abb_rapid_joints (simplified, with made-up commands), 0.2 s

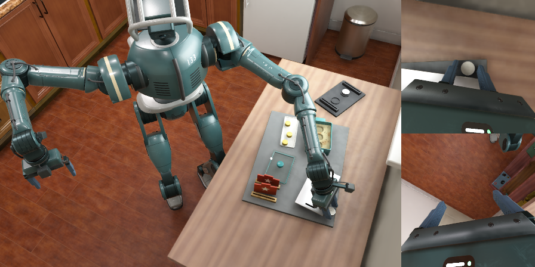R joints 43 115 -43 113 108 -86 5, 278 -509 229, 0 0 -100, 0 100 0, 110. L joints 80 30 -100 47 72 -59 -120, 678 343 32, 35 23 -91, 55 -84 0, 43. Torso joints 332. Base. Camera 1041 -200 1221, -59 17 -79, 37 93 -8
T_ROB_R: MoveAbsJ [43.5,115.5,-43.3,113.2,107.9,-85.6,4.8], v10, fine, tool0;
T_ROB_R: g_MoveTo 110.0;
T_ROB_L: MoveAbsJ [80.4,29.5,-100.3,47.3,71.8,-59.2,-119.9], v10, fine, tool0;
T_ROB_L: g_MoveTo 43.4;
Set_torso [331.7];
Set_base [0.0,0.0,0.0];

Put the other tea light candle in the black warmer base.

T_ROB_L: g_MoveTo 29.0;
Set_base [-0.1,-0.1,0.0];
